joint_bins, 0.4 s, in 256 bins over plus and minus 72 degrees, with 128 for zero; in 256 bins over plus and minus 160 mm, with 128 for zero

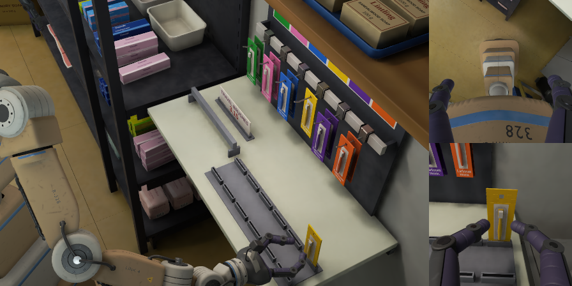R joints -35 32 53 64 -13 24 130, 196 -813 109, 81 -57 -17, -57 -82 0, 28, tips 0 -23 146, 0 22 146. L joints 161 -15 -120 82 -35 73 -63, 283 -27 437, 0 0 -100, 0 -100 0, 126, tips 0 75 146, 0 -74 147. Torso joints 607. Base. Camera -442 -918 1124, 61 30 -73, 45 -89 1

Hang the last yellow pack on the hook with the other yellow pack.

128 128 128 127 128 129 128 56 128 128 128 128 128 128 128 128 128 128 128 128 128 255 128 128 128 128 128 128 128 128 128 128
